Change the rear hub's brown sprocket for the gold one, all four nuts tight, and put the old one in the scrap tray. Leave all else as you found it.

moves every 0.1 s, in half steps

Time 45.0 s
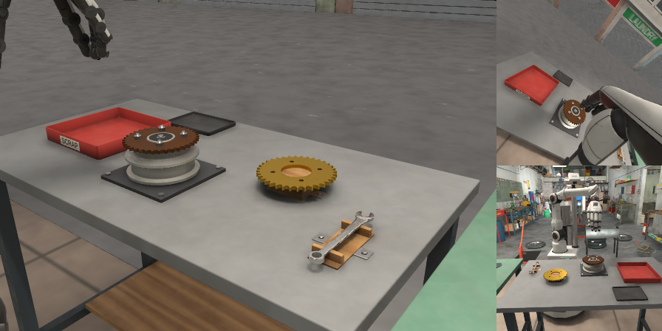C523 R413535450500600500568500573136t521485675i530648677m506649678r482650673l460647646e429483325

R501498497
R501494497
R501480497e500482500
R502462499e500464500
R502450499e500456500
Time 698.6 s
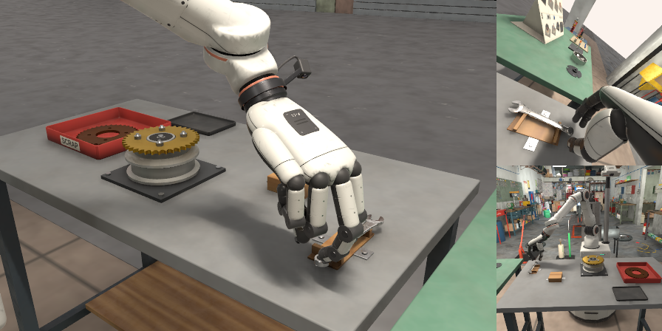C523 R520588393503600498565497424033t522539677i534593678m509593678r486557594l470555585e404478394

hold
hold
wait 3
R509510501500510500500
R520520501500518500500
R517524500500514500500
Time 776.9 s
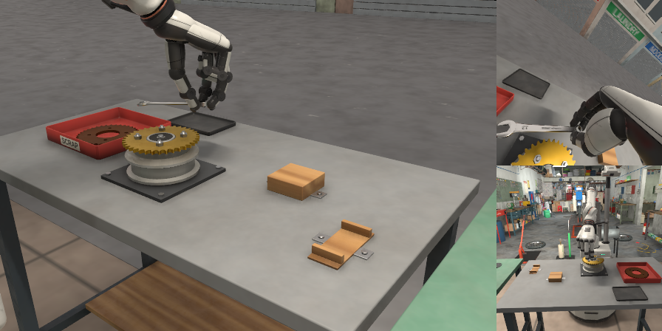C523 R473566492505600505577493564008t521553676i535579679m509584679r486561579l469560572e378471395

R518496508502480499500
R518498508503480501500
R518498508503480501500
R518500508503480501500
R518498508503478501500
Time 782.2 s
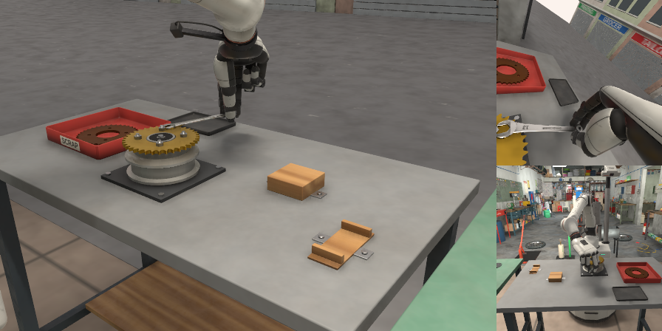C523 R487577509498599510499490600007t521554675i536580679m509586679r486561579l469560572e411486414

R488498502t505526489m499482492
hold
R498498494500500500500
hold
hold
hold
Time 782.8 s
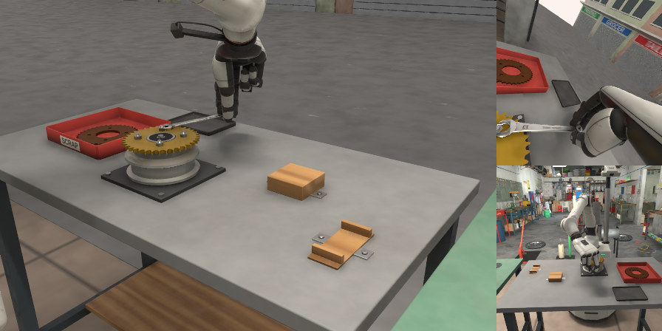C523 R485577509497599510497490599007t521554675i536580679m509585679r486561579l469560572e412487414

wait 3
R496496495
R492498490
R490500489
R491502488500502500500
R498500484500510500500
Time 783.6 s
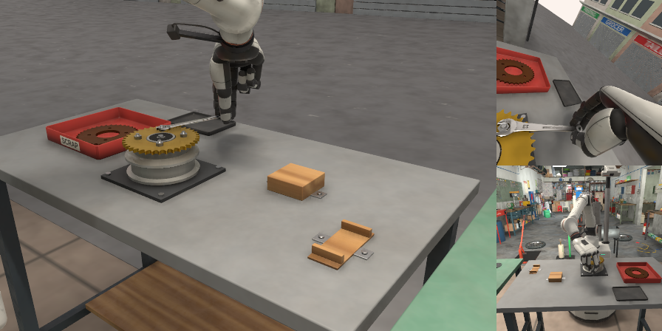C523 R484578507497599510498490599007t521554675i536580679m509586679r486561579l469560572e411486413

R506496476500518500500
R509494471500522500500
R508496469500524500500
R508498469499520498500
R506498470497516499500t506524491i495484494m499479491
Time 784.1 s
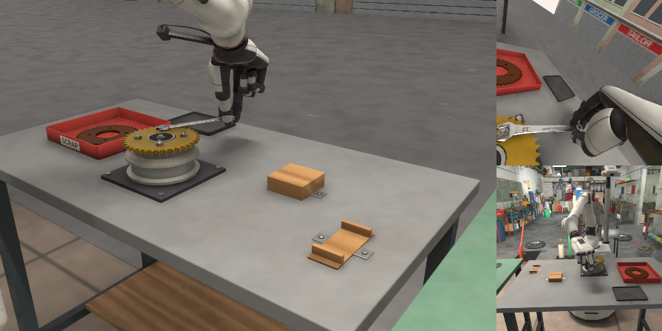C523 R486578502499599511517489598007t521557674i537582679m509588680r486561579l469560572e406481409

R506496476497510499500
hold
R502498489
Rt506522491i494482493m499477490
hold
R503498486498504501500
R504498482498508501500
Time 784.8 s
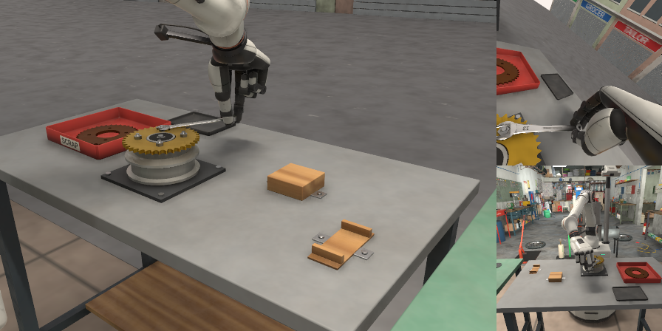C523 R487578501499599511520489597007t521557674i536582679m509589680r486561579l469560572e404481408

hold
hold
R502498489499502498500
hold
hold
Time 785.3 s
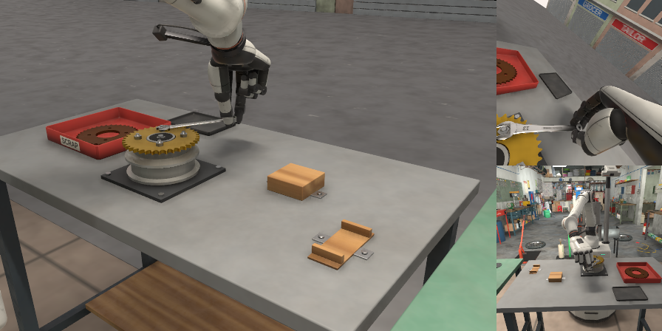C523 R487578500500599511523489597007t521557674i536582679m509589680r486561579l469560572e403480407

R503498486498504501500
R504498482498508501500
hold
Rt507521491i495481493m498476489
R502498489
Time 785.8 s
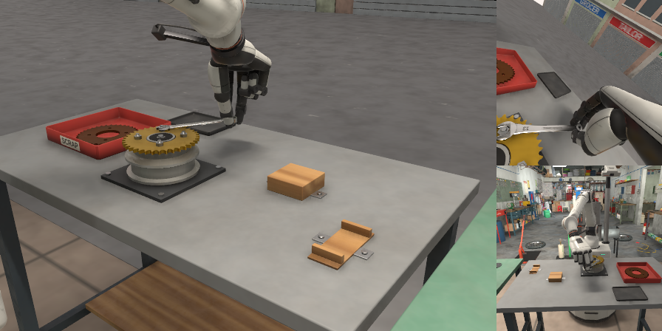C523 R487578499499599511526489596007t521557674i536582679m509589680r486561579l469560572e403479407

hold
hold
R503498484497506499500
R504498482497508499500
hold
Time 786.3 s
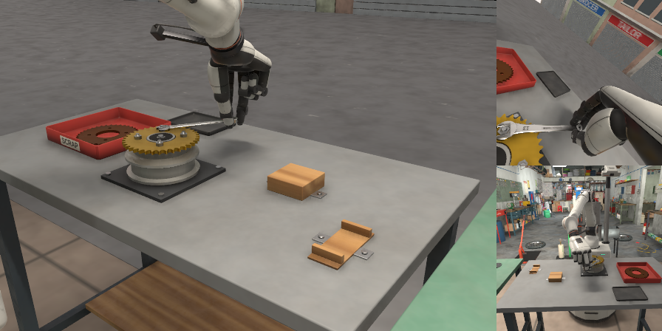C523 R487578498500599511528490595007t522557674i536582679m508588680r486561579l469560572e402479406

R502498487
hold
hold
R503498484500506500500
R504498482500508500500
hold
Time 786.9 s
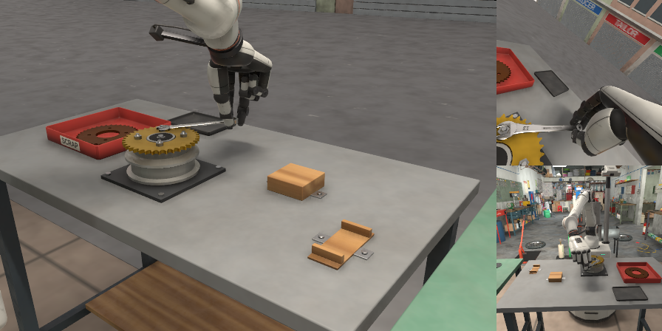C523 R488578497500599512531489595007t522557674i536583679m508588680r486561579l469560572e401479405

R502498487497504499500
Rt507520492i494480492
hold
hold
R502498482498506501500
